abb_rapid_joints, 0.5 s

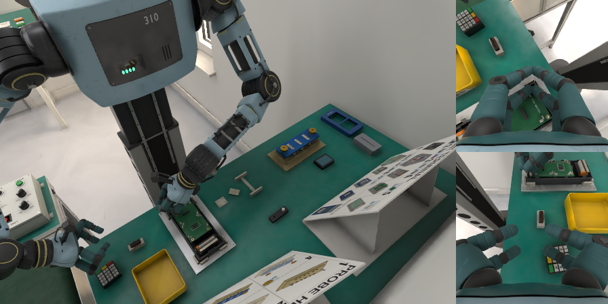R joints -39 46 13 102 100 -76 -17, 253 -290 65, 1 77 -64, 100 -2 0, 34, tips 19 -25 110, 19 25 110, -19 25 109, -19 -25 109. L joints 30 16 -76 96 63 -66 35, 249 -113 62, -31 -51 -80, -86 52 0, 0, tips 19 6 131, 19 -6 131, -19 -6 131, -19 6 131. Torso joints 861. Base. Camera 726 -189 741, -57 37 -73, 60 80 -6
T_ROB_R: MoveAbsJ [-39.3,45.9,12.8,102.0,99.9,-75.5,-16.7], vmax, fine, tool0;
T_ROB_R: g_MoveTo 33.8;
T_ROB_R: Set_thumb [18.6,-25.2,109.6];
T_ROB_R: Set_index [18.6,24.8,109.7];
T_ROB_R: Set_middle [-18.6,24.9,109.4];
T_ROB_R: Set_ring [-18.6,-25.1,109.5];
T_ROB_L: MoveAbsJ [30.1,16.3,-75.7,96.2,62.7,-65.5,34.7], vmax, fine, tool0;
T_ROB_L: g_MoveTo 0.0;
T_ROB_L: Set_thumb [18.5,6.5,130.9];
T_ROB_L: Set_index [18.6,-5.8,131.5];
T_ROB_L: Set_middle [-18.6,-6.1,131.0];
T_ROB_L: Set_ring [-18.6,6.4,130.5];
Set_torso [860.6];
Set_base [0.0,0.0,0.0];

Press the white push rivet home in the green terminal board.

T_ROB_R: MoveAbsJ [-39.1,46.0,12.8,101.8,100.0,-75.6,-16.7], vmax, fine, tool0;
T_ROB_R: g_MoveTo 34.0;
T_ROB_R: Set_thumb [18.6,-25.1,110.2];
T_ROB_R: Set_index [18.6,25.4,109.1];
T_ROB_R: Set_middle [-18.6,24.9,109.3];
T_ROB_R: Set_ring [-18.6,-25.4,109.5];
T_ROB_L: MoveAbsJ [30.0,16.1,-75.8,95.5,62.6,-65.2,34.3], vmax, fine, tool0;
T_ROB_L: Set_thumb [18.5,2.8,129.4];
T_ROB_L: Set_index [18.6,0.7,128.5];
T_ROB_L: Set_middle [-18.6,-1.3,129.3];
T_ROB_L: Set_ring [-18.6,1.8,128.7];
Set_base [0.1,0.0,0.0];
